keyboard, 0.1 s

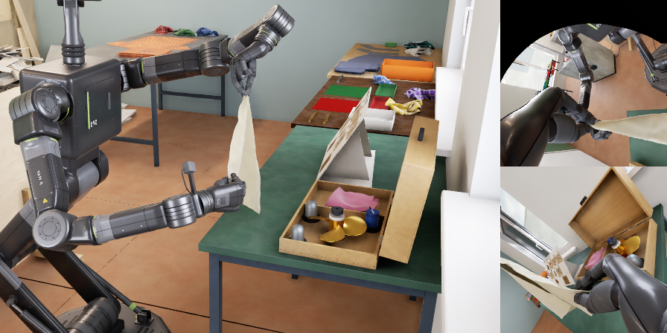R -36 571 1383, 8 5 100, 100 1 -8, 0, tips 15 37 125, 25 48 125, 8 49 126, -10 43 56, -22 42 51. L -6 364 1524, 8 91 -40, 96 5 29, 0, tips 15 -43 125, 26 -49 125, 8 -50 126, -10 -43 56, -22 -42 51. Base. Camera 1556, 1 36 93, 100 -2 0

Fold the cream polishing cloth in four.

R> a1 r2 s2 k1
